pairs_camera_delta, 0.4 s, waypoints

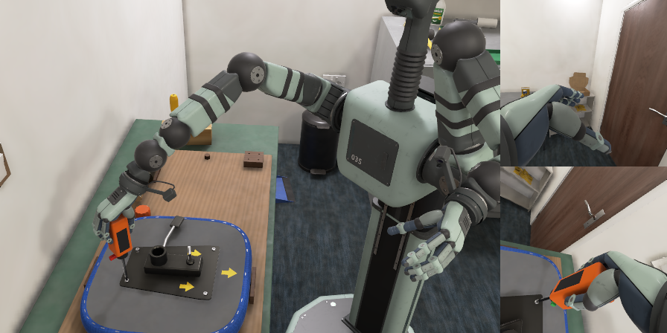R -301 156 1069, -10 83 55, -76 29 -58, 36, tips 10 7 104, 18 55 105, 3 57 105, -10 58 103. L 234 124 737, -89 41 21, 4 -38 93, 81, tips 13 10 103, 18 -89 104, 3 -89 105, -11 -90 102. Base. Camera 992, 2 -82 -58

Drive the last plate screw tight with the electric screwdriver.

R: position x=+0 y=-6 z=+0 rotation rx=+2.5 ry=-18.1 rz=-11.5 grip=-15 thumb thumb_x=+9 thumb_y=+31 thumb_z=-6 index index_x=-1 index_y=-19 index_z=-8 middle middle_x=+0 middle_y=-14 middle_z=-7 ring ring_x=+0 ring_y=-8 ring_z=-2 | L: position x=-1 y=-1 z=+1 rotation rx=-0.1 ry=+0.0 rz=+0.0 | base forward=+0 left=+0 turn_left=+0.0
